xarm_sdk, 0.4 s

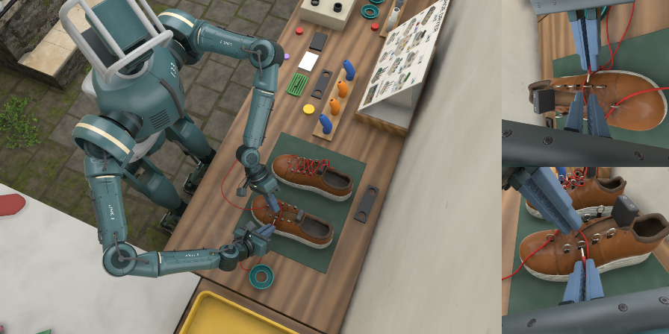R 537 -157 74, 30 79 -54, 93 -13 33, 5. L 524 -95 106, 59 -31 -75, -71 25 -66, 8. Base. Camera 676 -530 1392, -20 38 -90, 90 43 -2
right.set_servo_cartesian([536.9, -156.8, 73.5, 148.3, -50.6, 107.8])
right.set_gripper_position(36)
left.set_servo_cartesian([524.3, -94.8, 105.7, -138.4, -4.3, -113.1])
left.set_gripper_position(60)
base.move(0.0, 0.0, 0.0)

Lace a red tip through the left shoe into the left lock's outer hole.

right.set_gripper_position(0)
left.set_gripper_position(69)
base.move(-0.2, 0.1, 0.0)
